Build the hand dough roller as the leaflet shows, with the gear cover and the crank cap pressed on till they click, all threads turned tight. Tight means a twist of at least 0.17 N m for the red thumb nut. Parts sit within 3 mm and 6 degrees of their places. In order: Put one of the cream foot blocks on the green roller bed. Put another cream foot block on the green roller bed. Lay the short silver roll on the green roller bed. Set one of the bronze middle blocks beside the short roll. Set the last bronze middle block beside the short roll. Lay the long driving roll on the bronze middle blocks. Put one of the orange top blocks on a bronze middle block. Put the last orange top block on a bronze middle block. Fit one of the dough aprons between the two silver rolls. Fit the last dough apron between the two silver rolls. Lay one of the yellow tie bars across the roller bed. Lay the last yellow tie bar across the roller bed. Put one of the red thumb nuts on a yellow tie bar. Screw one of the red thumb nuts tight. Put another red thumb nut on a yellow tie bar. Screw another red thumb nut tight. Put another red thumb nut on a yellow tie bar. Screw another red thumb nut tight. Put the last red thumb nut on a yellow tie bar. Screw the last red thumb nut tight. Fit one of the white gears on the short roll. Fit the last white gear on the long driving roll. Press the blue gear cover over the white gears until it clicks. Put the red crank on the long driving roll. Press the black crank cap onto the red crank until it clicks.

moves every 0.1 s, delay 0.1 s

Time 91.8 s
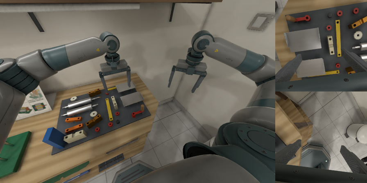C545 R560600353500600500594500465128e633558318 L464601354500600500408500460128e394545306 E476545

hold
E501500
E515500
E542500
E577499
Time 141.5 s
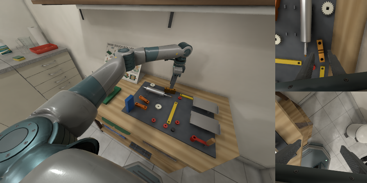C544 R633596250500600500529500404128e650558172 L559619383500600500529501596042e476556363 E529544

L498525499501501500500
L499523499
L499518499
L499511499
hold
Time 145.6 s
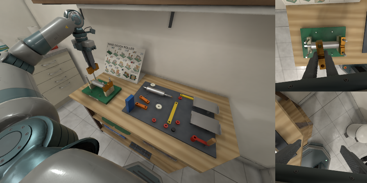C544 R633595250500600500529500404128e651558172 L413585393500600500591499459020e364551333 E529544

L472515513
L487511505501502501500
L496504502
hold
hold
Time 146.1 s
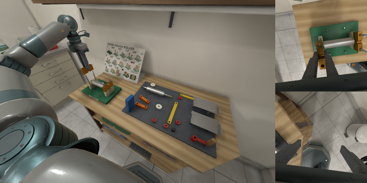C544 R633595250500600500529500404128e651558172 L401590399499600500587500451020e361552330 E529544

hold
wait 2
L502497498
hold
L502497498
hold
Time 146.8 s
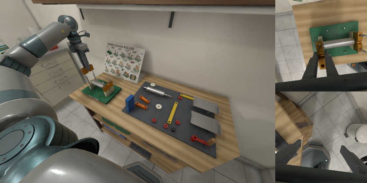C544 R633595250500600500529500404128e651558172 L401590399499600500587500451020e361552330 E529544

L501497498
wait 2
L500501499
L500505499
L500508499
L500509499
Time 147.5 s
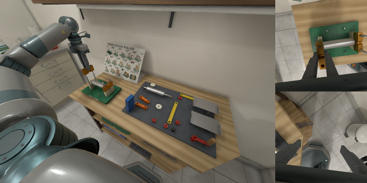C544 R633595250500600500529500404128e651558172 L402592399499600500587500451020e361552330 E529544

L500509498
L500509498
L500510498
L500511499
L500519499
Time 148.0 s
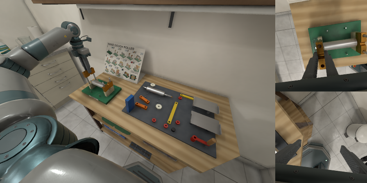C544 R633595250500600500529500404128e651558172 L401597399499600500587500451020e360553329 E529544

L500528499500500499500
L500532498
L500530498
L500523499
L500516499
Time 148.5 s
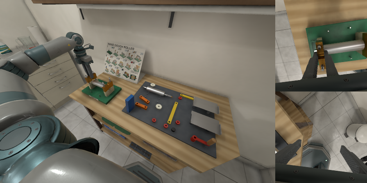C544 R633595250500600500529500404128e651558172 L402610399500600500587500451020e359555327 E529544

L500507499
hold
hold
L500499499500500500540
L500499499500500500540
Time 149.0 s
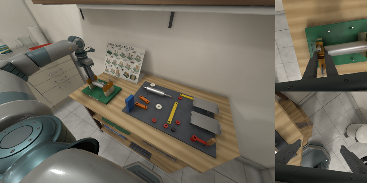C544 R633595250500600500529500404128e651558173 L401614399500600500587500451020e358556326 E529544

L500499499500500500530
hold
L500498499
L500489498
L501477498
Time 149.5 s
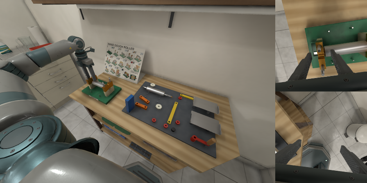C544 R633595251500600500529500404128e651558173 L401614399500600500587500451062e358556326 E529544

L504463498500497500500
Re501500501 L510454498500494500500e508491510
L524455496500490500500e514491516
L540462494500487501500e518490520
L557476492500483501500
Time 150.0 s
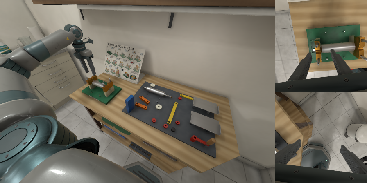C544 R633596251500600500529500404128e651558173 L407598399501600500591500458062e360553329 E529544

L568487491500480500500
L575494490500477500500
L576497489500475500500
L576499489500473500500
L576503489500471499500e543495533
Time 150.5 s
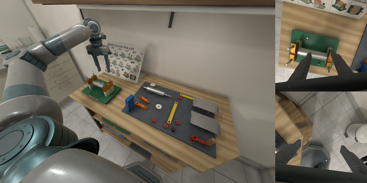C544 R633596250500600500529500404128e651558173 L436593395499600501599501490062e372551341 E529544

L575507489500470499500e544495531
L575510489500470499500
L574513489500470499500
L574516489500470499500
L573519490500470499500
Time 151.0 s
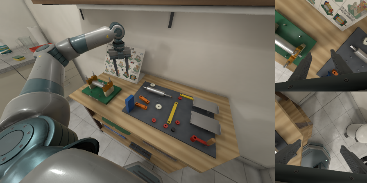C544 R633596250500600500529500404128e651558173 L469597390499600500594501534062e392549355 E529544

L572521490500471499500
L571523490500472499500
L571524490500473499500e559507517
L570526490500475499500
L570527490501477499500
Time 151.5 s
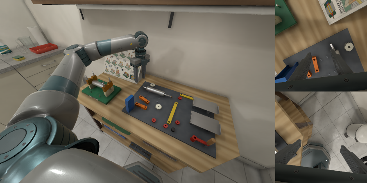C544 R633596250500600500529500404128e650558173 L501607386499600500571501570062e417552365 E529544

L566527490501481499500
L561525491501484499500
L546520493500488499500
L532513496500492499500
L515506498
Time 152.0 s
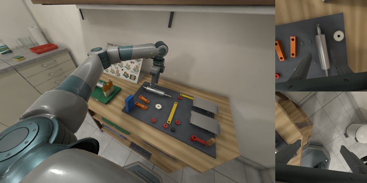C544 R633596250500600500529500404128e650558172 L527618382500600500551501586062e442557368 E529544

L505502499
hold
hold
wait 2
L498499500
L497499500
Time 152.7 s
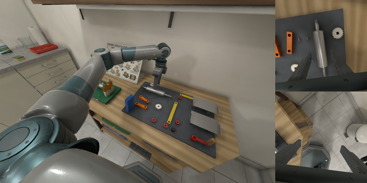C544 R633596250500600500529500404128e650558172 L530619382500600500549500587062e446558368 E529544

hold
hold
hold
L499510499
L498521498
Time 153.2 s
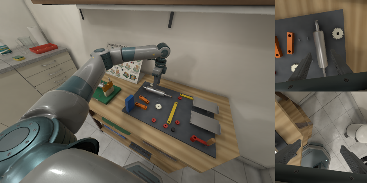C544 R633596250500600500529500404128e650558172 L529619382500600500549500587062e445558368 E529544

L498531498
L498532499
L498529499
L499522500
L499513500
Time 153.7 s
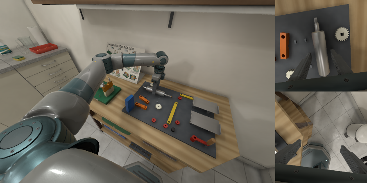C544 R633596250500600500529500404128e650558172 L529632382500600500549500587062e445564368 E529544

hold
hold
hold
L498499499500500500460
L498499499500500500460
L498499499500500500460
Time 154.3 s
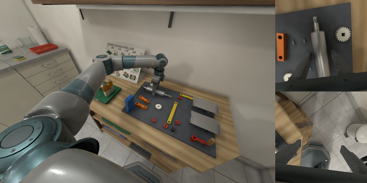C544 R633596250500600500529500404128e650558172 L529634382500600500549500587050e445566368 E529544

L499499499500500500490
L499498499500500500490
L499489499500500500490
L497477500
L491459501
L482448502
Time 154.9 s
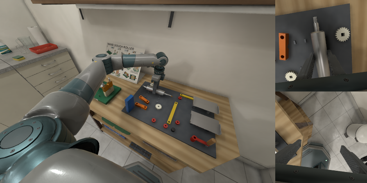C544 R633596250500600500529500404128e650558172 L529631382500600500549500587040e445565367 E529544

L464448504
L447457506e456478499
L434467509e445484495
L428473510499500501500e439487491
L426476509e440489488
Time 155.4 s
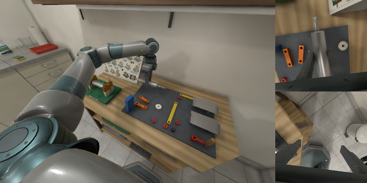C544 R633596250500600500529500404128e650558172 L510613384500600500549500587040e430556367 E529544

L426476508499500501500e441491485
L426477506e442492482
L425477506e443494479
L425477504499500501500e444494476
L425477503e447494474
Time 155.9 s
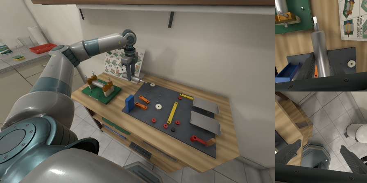C544 R633596250500600500529500404128e650558172 L479603388500600499549501587040e403552360 E529544

L426477501e448495471
L426476500e450496469
L426477499e453499468
L426477499e458497468
L427483498
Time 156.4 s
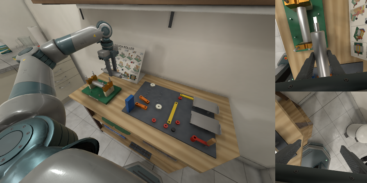C544 R633596250500600500529500404128e651558172 L447594389499600498549502587040e380550347 E529544

L430491498
L442507497
L457522498
L475528498
L488524499
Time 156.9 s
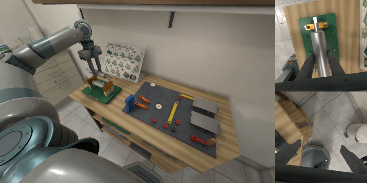C544 R633595250500600500529500404128e651558173 L421597389499600498549502587040e364551333 E529544

L496513499
L500504499500500500500
hold
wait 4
L501496498
hold
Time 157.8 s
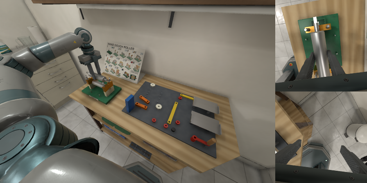C544 R633595250500600500529500404128e651558173 L419602389499600498549503587040e362553331 E529544

L501496498
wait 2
L501500498
L502504498
L501508498
L501509499
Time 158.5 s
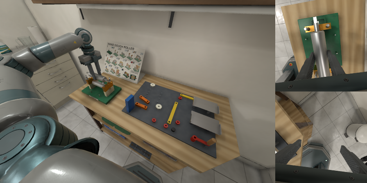C544 R633595250500600500529500404128e651558173 L420603388499600498549503587040e362553331 E529544

L500509499
L500509499
L500509499
L500509499
L500509498
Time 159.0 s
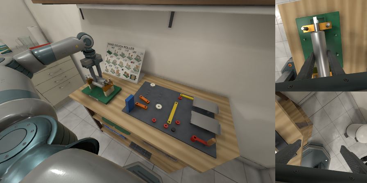C544 R633595250500600500529500404128e651558173 L420608388499600498549503587040e361554330 E529544

L500508498
hold
hold
L500498499
L500498499499500500500
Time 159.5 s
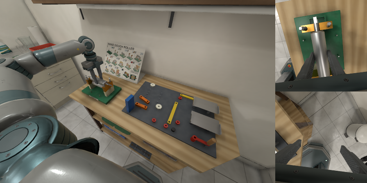C544 R633595250500600500529500404128e651558173 L420612388499600498549502587040e361555330 E529544

hold
hold
L500500499500500499540
L500500499500500499540
L500500499500500499540
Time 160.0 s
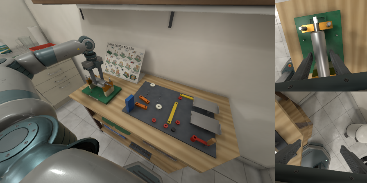C544 R633595250500600500529500404128e651558173 L420612389499600497549503587070e361555330 E529544

L500500499500500500530
hold
hold
L500497499
L500488499
L500476499500501500500
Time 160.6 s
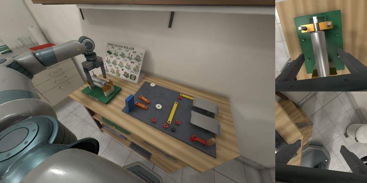C544 R633595250500600500529500404128e651558173 L420612388499600497549503587110e361555330 E529544

L504460498500505500500
L511451496500511499500
L526454491500518499500
L542465486500525499500e521487521
L559480481500532500500e528491528
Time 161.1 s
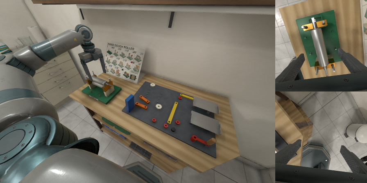C544 R633595251500600500529500404128e651558173 L424597388500600498558502581110e364552333 E529544

L569493478500538499500e532492530
L573505476500543499500
L573513476500546499500
L573520477500548498500
L571526477500549498500
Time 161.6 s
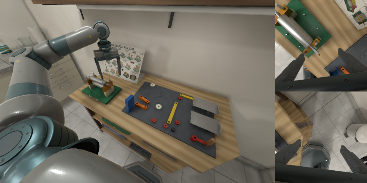C544 R633596251500600500529500404128e651558173 L452594379499600499593502536110e378550346 E529544

L570531478500548498500
L568535478500547499500e550513528
L566538478500544499500e554515527
L565539479501542498500e556515523
Re501498501 L562540480500536498500
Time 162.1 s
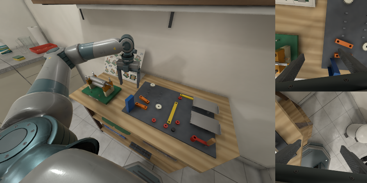C544 R633596250500600500529500404128e650558173 L483608369499600499594501465110e400554359 E529544

L556537482500530498500
L543530486500521499500
L529521490501513499500
L515511495
hold
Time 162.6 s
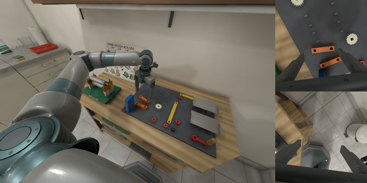C544 R633595250500600500529500404128e650557172 L505623362499600499571500430110e420561366 E529544

L500500499500500499500
hold
hold
L499499500
hold
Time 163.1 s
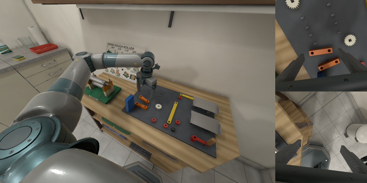C544 R633595250500600500529500404128e650557172 L506624362500600500570500429110e422561366 E529544

hold
L498500501
hold
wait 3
L498507498
L497515498
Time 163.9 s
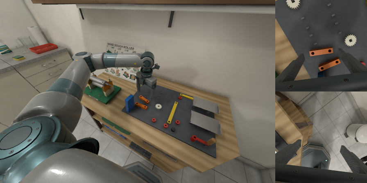C544 R633595250500600500529500404128e650557172 L506624362500600500570500429110e421562366 E529544

L496523498
L497524499
L498522499
L499518499
L499511499
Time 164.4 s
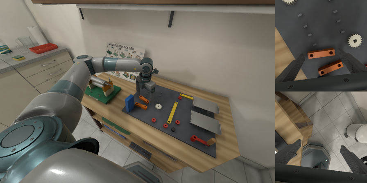C544 R633595250500600500529500404128e650557172 L506632362500600500570500429110e421566365 E529544

hold
hold
hold
L499499499500500500460
L499499500500500500460
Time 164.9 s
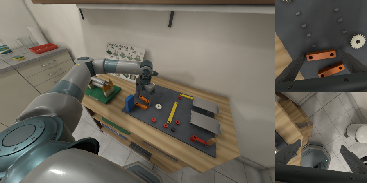C544 R633595250500600500529500404128e650557172 L505635361500600500570500429110e420568365 E529544

L499499500500500500460
L499499500500500500490
L499497499500500500490
L499487499500500500490
L498474500500502500500
L492455502500509500500
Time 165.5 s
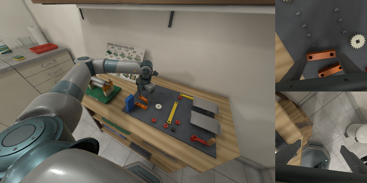C544 R633595250500600500529500404128e650557172 L505634361500600500570500429088e421567365 E529544

L482441503500517500500
L468436507500526500500
L453439510500532500500
L442447513500537500500e449473483
L435453515500539500500
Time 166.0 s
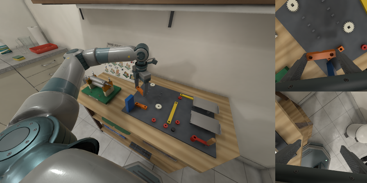C544 R633595250500600500529500404128e650557172 L496612364500600500548500412088e412556364 E529544

L430462516500541501500
L427470517499541501500
L424480518499541501500
L422488518500538501500
L424495518500533501500
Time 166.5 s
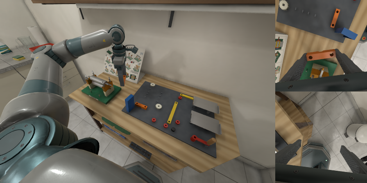C544 R633595250500600500529500404128e650557172 L467595371501600500489500401088e387550352 E529544

L430498516500527500500e456503465
L446500512500519501500e467501472
L463501508501512501500
L481501504
hold
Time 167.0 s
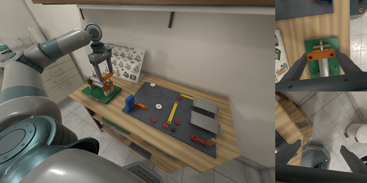C544 R633595250500600500529500404128e651557172 L440595378501600500452500412088e369552338 E529544

hold
hold
hold
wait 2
L501499498
hold
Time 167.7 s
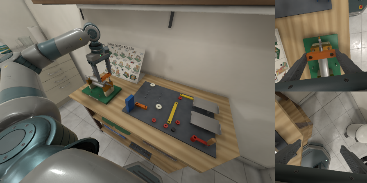C544 R633595250500600500529500404128e651557172 L438595378500600500451500413088e368552337 E529544

hold
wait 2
L499502500
L498506501
L498509501499501500500
L498510500
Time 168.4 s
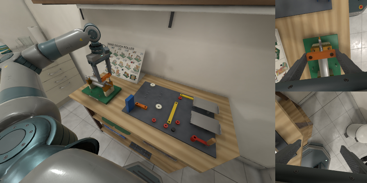C544 R633595250500600500529500404128e651557172 L438596378500600500451500413088e368552337 E529544

L499510499
L499510499
L500510499
L500510499
L500513499
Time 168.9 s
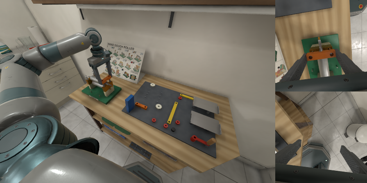C544 R633595250500600500529500404128e651557172 L438601378500600499450499413088e367554337 E529544

L499516499
L499516499
L500513499
L500507499
hold
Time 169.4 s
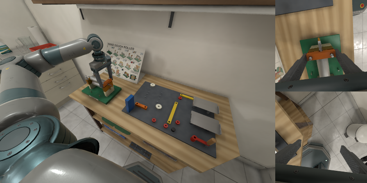C544 R633595250500600500529500404128e651557172 L438608379500600499450499413088e366555336 E529544

hold
L500500499500500500523
hold
hold
hold
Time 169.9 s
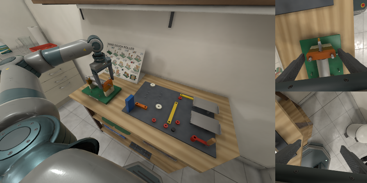C544 R633595251500600500529500404128e651557173 L438609379500600500450500413111e366555336 E529544

L499497499
L499489499
L500480499500499500500
L505471497500497500500
L513468493499493500500
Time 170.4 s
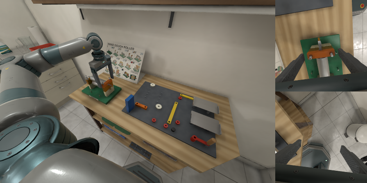C544 R633595250500600500529500404128e651557173 L438605378500600500451500413111e366555336 E529544

L528472485498485501500
L542480478498478502500e531491527
L554488472497469503500e541489533
L560493468496462504500e547489535
L563501467496456505500e550485534
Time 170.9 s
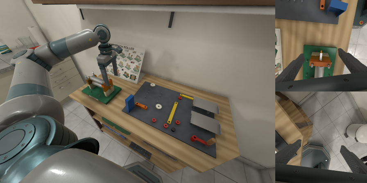C544 R633595251500600500529500404128e651557173 L454595371498600497479496402111e376552345 E529544

L563510466496453506500e552487532
L560519468497452507500
L558527469497452507500
L555535470498453507500
L552540472498456508500
